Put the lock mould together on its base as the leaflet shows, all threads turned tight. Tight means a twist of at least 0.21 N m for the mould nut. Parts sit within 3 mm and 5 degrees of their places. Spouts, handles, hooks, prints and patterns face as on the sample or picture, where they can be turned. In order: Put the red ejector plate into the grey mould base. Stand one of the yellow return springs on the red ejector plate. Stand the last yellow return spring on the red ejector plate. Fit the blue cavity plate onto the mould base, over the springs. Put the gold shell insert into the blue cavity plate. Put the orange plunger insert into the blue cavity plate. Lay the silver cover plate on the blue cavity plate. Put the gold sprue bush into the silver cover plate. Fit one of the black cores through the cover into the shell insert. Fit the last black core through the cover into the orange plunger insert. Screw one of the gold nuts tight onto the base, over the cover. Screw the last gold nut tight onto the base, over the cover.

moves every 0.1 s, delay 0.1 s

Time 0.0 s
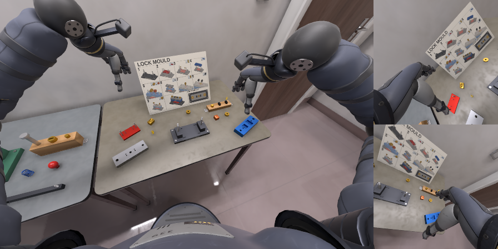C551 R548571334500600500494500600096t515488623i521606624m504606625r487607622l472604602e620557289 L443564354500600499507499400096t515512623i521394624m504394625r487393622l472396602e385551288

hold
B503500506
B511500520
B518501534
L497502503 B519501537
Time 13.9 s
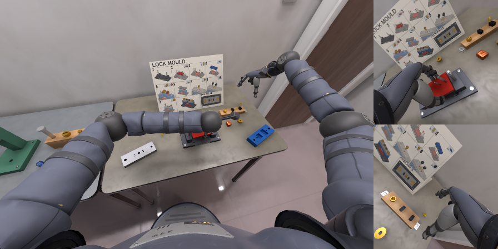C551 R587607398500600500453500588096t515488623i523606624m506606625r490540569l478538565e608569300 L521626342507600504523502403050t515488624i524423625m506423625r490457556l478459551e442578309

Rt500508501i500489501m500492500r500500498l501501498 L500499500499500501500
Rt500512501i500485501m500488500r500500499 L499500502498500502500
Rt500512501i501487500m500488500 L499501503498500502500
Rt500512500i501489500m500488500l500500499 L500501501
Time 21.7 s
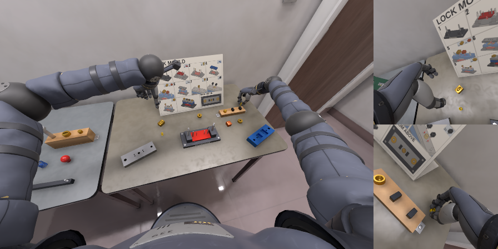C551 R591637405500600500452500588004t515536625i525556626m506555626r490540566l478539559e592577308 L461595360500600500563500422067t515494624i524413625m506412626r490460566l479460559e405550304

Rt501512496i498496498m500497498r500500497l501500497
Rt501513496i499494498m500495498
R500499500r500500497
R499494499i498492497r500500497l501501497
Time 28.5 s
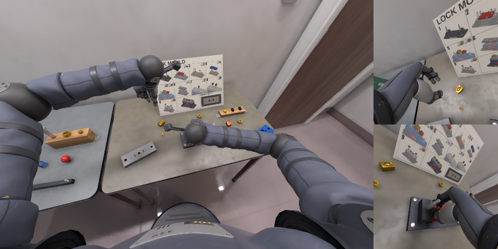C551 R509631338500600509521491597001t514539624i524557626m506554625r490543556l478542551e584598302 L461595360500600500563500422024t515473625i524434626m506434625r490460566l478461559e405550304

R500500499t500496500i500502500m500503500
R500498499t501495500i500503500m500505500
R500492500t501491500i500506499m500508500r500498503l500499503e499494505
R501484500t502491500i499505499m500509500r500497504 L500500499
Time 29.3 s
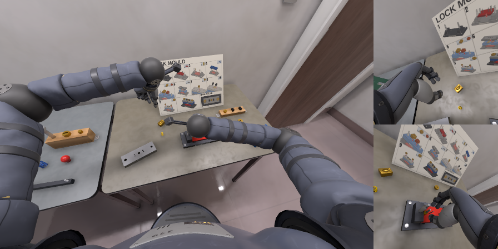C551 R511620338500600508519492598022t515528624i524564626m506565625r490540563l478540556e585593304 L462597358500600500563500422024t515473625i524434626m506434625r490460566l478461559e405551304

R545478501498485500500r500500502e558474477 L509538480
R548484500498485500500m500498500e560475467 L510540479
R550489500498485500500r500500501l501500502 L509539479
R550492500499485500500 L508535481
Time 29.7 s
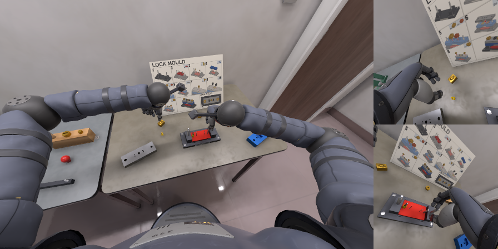C551 R529610338499600506497494600017t515531624i524563626m506563625r490540565l478540558e608582295 L465613350500600500562500422024t515473625i524434626m506434625r490460566l478461559e405560304

R550494500499485500500 L506525487
R551496500498485499500 L503515492
R552497501498485499500 L501507496
R551498501499485500500
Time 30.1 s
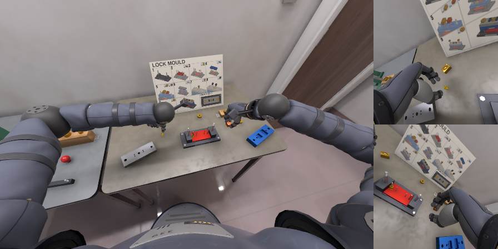C551 R552607338499600503474497597017t515531625i524563626m506563625r490540566l479540559e629570273 L468625344500600500562500422024t515473625i524434626m506434625r490460566l478461559e407567303

R551499500499485500500
R551500500499485499500
R549500501499487499500
R545501501499489499500
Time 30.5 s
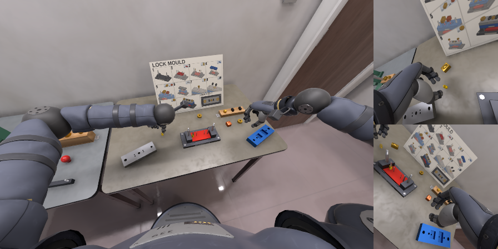C551 R575607338499600501453499588017t515531625i524563626m506563625r490540566l479540559e637558254 L468625344500600500562500422024t515473625i524434626m506434625r490460566l478461559e407567303

R534501500500493499500
R521501499500496500500
R509501500
R503500500
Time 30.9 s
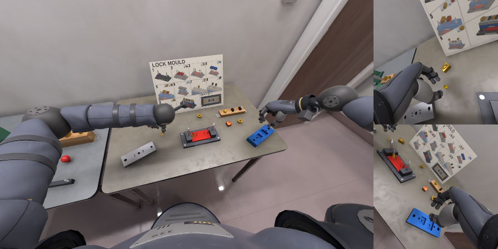C551 R590607338500600501443499582017t515531625i524563626m506563625r490540566l479540559e638552247 L468625344500600500562500422024t515473625i524434626m506434625r490460566l478461559e407567303

hold
hold
R499500500 L499507500
L498514501e499504499
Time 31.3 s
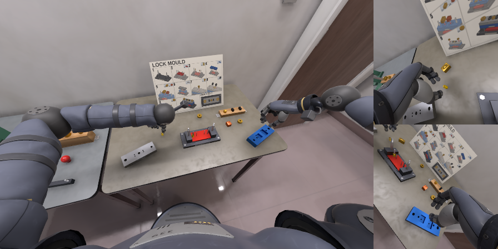C551 R591607338500600500443500582017t515531625i524563626m506563625r490540566l479540559e638552246 L468626344500600500562500422024t515473625i524434626m506434625r490460566l478461559e407567303

L497520502e498506498
L498522503e500509498
L498520501e500509498
L499515500
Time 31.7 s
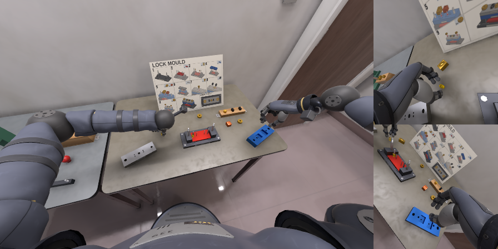C551 R591607338500600500443500582017t515531625i524563626m506563625r490540566l479540559e638552247 L467635345500600499562500422024t515473625i524434626m506434625r490460566l478461559e407570303

L500508500501500499500
hold
L500500500500500500500
hold
Lt500494500i500505500m500504500
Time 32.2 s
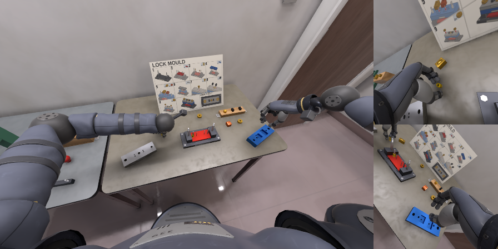C551 R591607338500600500443500582017t515531625i524563626m506563625r490540566l479540559e638552247 L467638345500600500562500422024t515473625i524434626m506434625r490460566l478461559e407572302

Lt500493500m500505500
Lt500493500i500506500m500505500
Lt500494500i500506500m500505500
Lt500494500i500506500m500505500
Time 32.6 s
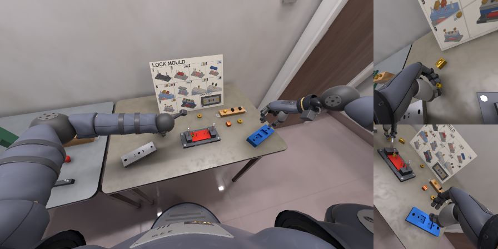C551 R591607338500600500443500582017t515531625i524563626m506563625r490540566l479540559e638552247 L467638345500600500562500422012t515466625i524439626m506439625r490460566l478461559e407572302

Lt500494500i500506500m500505500
Lt500499500i500501500m500505500
Li499501499m500505500
Lt501500499m500505500
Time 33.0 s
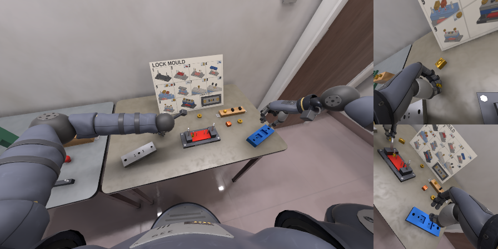C551 R591607338500600500443500582017t515531625i524563626m506563625r490540566l479540559e638552247 L467638345500600500562500422005t514463625i525443626m506445626r490460566l478461559e407572302

Lt501491498i499505499m500501499
Lt501486496i499507498m500501498r500500497l501500498
hold
L500499500t501490497i498508498r500500497l501500497
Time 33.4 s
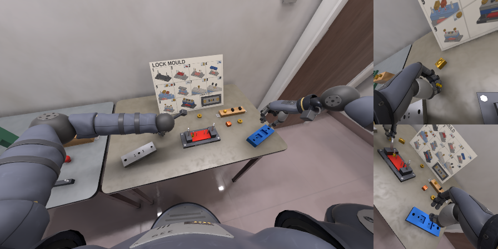C551 R591607338500600500443500582017t515531625i524563626m506563625r490540566l479540559e638552247 L467638345500600500562500422002t514461625i524443626m506446625r490460565l479461559e407572302

L500493500t503491498m500503499r500500497
L500486500r500500497l500500498
L504475500t503491497i498508497r500500497l500500498
L511466499
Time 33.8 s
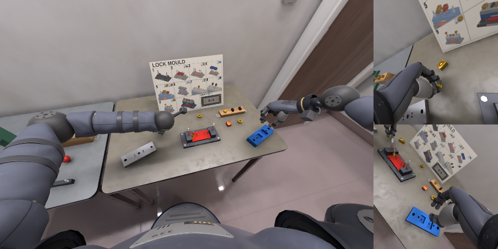C551 R591607338500600500443500582017t515531625i524563626m506563625r490540566l479540559e638552247 L467633345500600500563500422001t513461625i524443627m506446625r490460561l479461556e407571302

L523464499501500501500r500499497l500499498e518483512
L535468499502500501500e530477517
L543474499e538469518
L545480498501500501500t503490497r499499499l500499498e544469516
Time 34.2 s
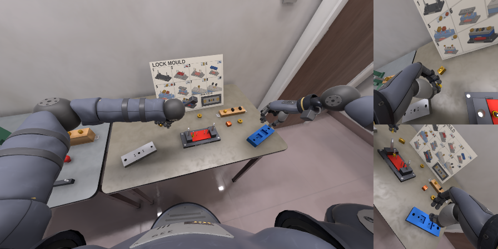C551 R591607338500600500443500582017t515531625i524563626m506563625r490540566l479540559e638552247 L479618344500600502562502422001t513461625i524443626m506446625r490459558l479460553e414563307

L547485498502500501500e545482512
L548489498502500500500e547488509
L549492498r500499499e550486505
L550495498502500500500t504489497i498509497e550496502
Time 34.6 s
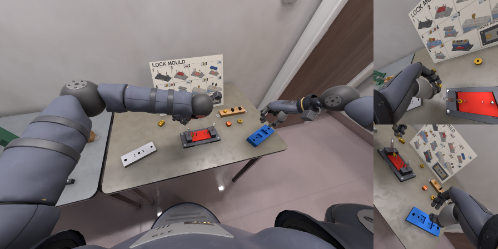C551 R591607338500600500443500582017t515531625i524563626m506563625r490540566l479540559e638552247 L500612343499600504563504422001t513461625i524443626m506446625r490458557l478459552e435554313

L550499498t504491497i498508497r500499499e549506499
L548504498502500500500t504490497e547510495
L540510499e539520493
Re500500500 L531515499501501500500t503489497i498509497e531522493
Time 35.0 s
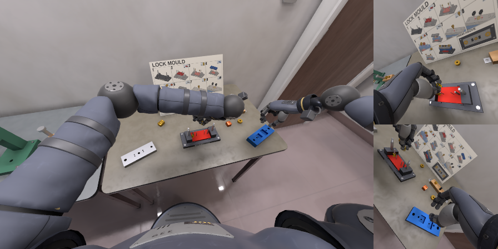C551 R591608338500600500443500582017t515531625i524563626m506563625r490540566l479540559e638553247 L521613343498600507563507422001t514461625i524443626m506447625r490458557l478459551e457555312

L517517499t503488496i498510497m500503498r500499499e518515495
L506514500501500500500t503487496e507515497
L500507501e501509499
Lt503491498i498509497m500501500e500503500
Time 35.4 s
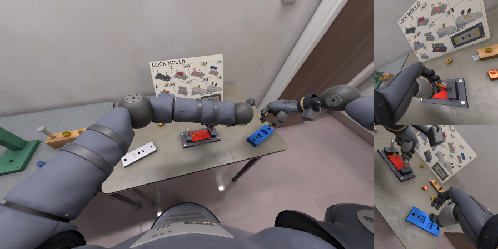C551 R591607338500600500443500582017t515531625i524563626m506563625r490540566l479540559e638552247 L528619342497600507562507422000t514460625i525443627m506447624r490457556l478459551e466562309

hold
hold
Lt504491497
hold
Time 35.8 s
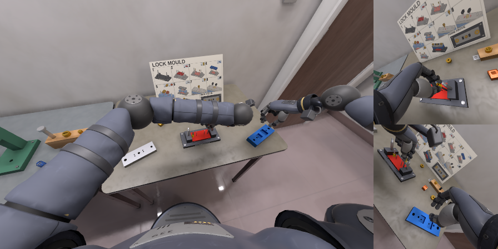C551 R591607338500600500443500582017t515531625i524563626m506563625r490540566l479540559e638552247 L528619343498600508562507422000t514460625i525443627m506447625r490457556l478459551e466563310

hold
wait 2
Rt500492500i500508500m500508500
Rt500484500i500516500m500517500 L500501499
Rt500477500i500523500m500522500 L500502499499500501500
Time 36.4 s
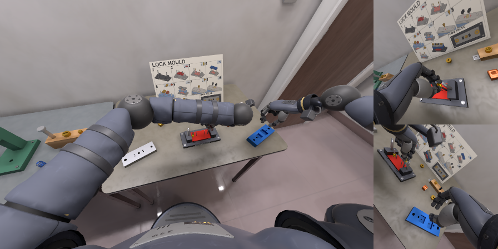C551 R591607338500600500443500582020t515529625i524564626m506564625r490540566l479540559e638552247 L528619343498600508562507422000t514460625i525443627m506447625r490457556l478459551e466563310

Rt500481500i500519500m500519500 L500504500
L500505500
L500505500
L500505500
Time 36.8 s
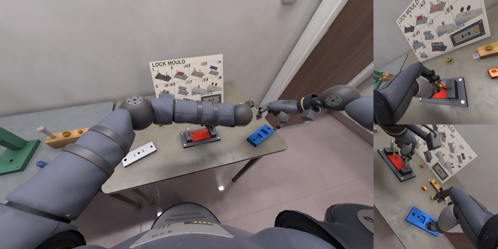C551 R591607338500600500443500582067t515506625i524588626m506588626r490540566l479540559e638552247 L528621342497600507562507422000t514460625i525443627m506447625r490457556l478459551e466564309

Rt500499500 L500506500e499507499
L500506500e499511498
L500505500t504491497i497510496m500501499e499511498
L499505500e499510498
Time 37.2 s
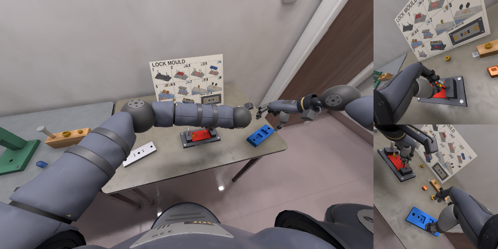C551 R591607338500600500443500582070t515504625i524589626m506589626r490540566l479540559e638552247 L528623342497600507562507422000t514460625i525443627m506447625r490457556l478459551e466567309

L499506500e499506499
L500505500
L500505500
L500505500
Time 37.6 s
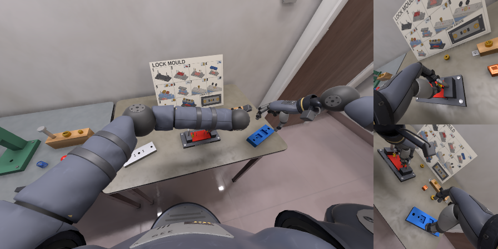C551 R591608338500600500443500582070t515504625i524589626m506589626r490540566l479540559e638552247 L528626342497600507562507422000t514461625i525444626m506447624r490457556l478459551e466570308

L499506500t505489497
L499506499
L499505500
L500504500t504489496i497510496e499508498
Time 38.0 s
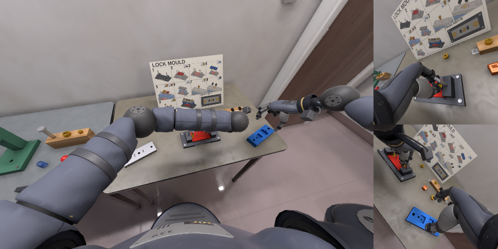C551 R591607338500600500443500582070t515504625i524589626m506589626r490540566l479540559e638552247 L528628342497600507562507422000t514460625i525444626m506447624r490457556l478459551e466571308

L500504500m500501500e499511497
L500505500t505488496e499511497
L500505500t505487496e500507498
L500505500e501501500
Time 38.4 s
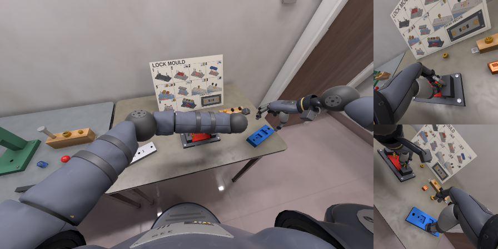C551 R591607338500600500443499582070t515504625i524589626m506589626r490540566l479540559e638552247 L528630343497600507562507422000t514460625i525444626m506447625r490457556l478459551e466575307

hold
Li496511496
hold
Lt505490497i497510497
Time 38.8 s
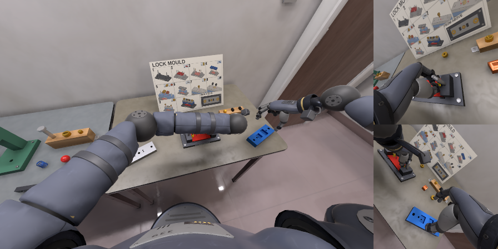C551 R591607338500600500443500582070t515504625i524589626m506589626r490540566l479540559e638552247 L528631343497600507562507422000t514460625i525443626m506447625r490457556l478459551e466575307

R501502500 L500501500t503494498i499507498
R503506501 Lt501499500i500502500m500501500
R506513502 Lt500501500i500499500m500499500
R511522504 Lt500502500i500498499m500497500
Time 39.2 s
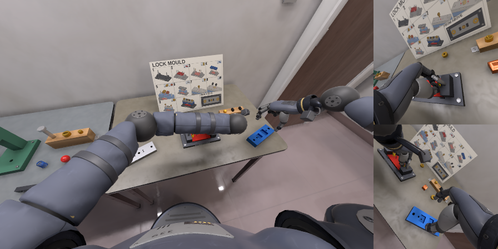C551 R591608338500600500443500582070t515504625i524589626m506589626r490540566l479540559e638552247 L528631343497600507562507422001t514461625i525443627m506447625r490457556l478459551e466575307

R514529505 Lt501503500i500496499m500495500
R515532506 L500499500t501507499i500494499m500492500r500501501l500501501
R514528505500501499500 L500496500t502510500i500493500m500489501r500500503l500501504
R510519503 L500490500t502511500i499498500m500490501r500502506l500501503
